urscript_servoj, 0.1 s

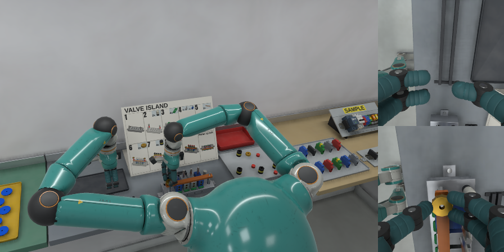R joints 132 22 -79 94 105 -84 99, 366 141 96, 2 3 -100, 100 1 2, 16, tips 0 -18 144, 12 15 146, -12 15 146. L joints 143 112 -99 125 -68 97 42, 362 364 155, 0 0 -100, 100 0 0, 22, tips 0 20 129, 12 -19 130, -12 -19 130. Torso joints 395. Base. Camera -485 438 982, 76 -32 -57, -35 -94 7
servoj([2.3086, 0.3785, -1.3756, 1.6372, 1.8381, -1.4624, 1.7330]) # right
rq_move(222) # right
set_thumb([0.000, -0.018, 0.144]) # right
set_index([0.012, 0.015, 0.146]) # right
set_middle([-0.012, 0.015, 0.146]) # right
servoj([2.5011, 1.9525, -1.7345, 2.1882, -1.1860, 1.6931, 0.7402]) # left
rq_move(210) # left
set_thumb([0.000, 0.020, 0.129]) # left
set_index([0.012, -0.019, 0.130]) # left
set_middle([-0.012, -0.019, 0.130]) # left
set_torso([0.395])
set_base([0.000, 0.000, 0.0000])

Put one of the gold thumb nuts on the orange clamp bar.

servoj([2.3094, 0.3790, -1.3742, 1.6371, 1.8384, -1.4643, 1.7327]) # right
rq_move(218) # right
set_thumb([0.000, -0.020, 0.145]) # right
set_index([0.012, 0.017, 0.146]) # right
set_middle([-0.012, 0.017, 0.146]) # right
set_thumb([0.000, 0.021, 0.129]) # left
set_index([0.012, -0.019, 0.131]) # left
set_middle([-0.012, -0.019, 0.131]) # left
set_base([0.000, 0.000, -0.0001])
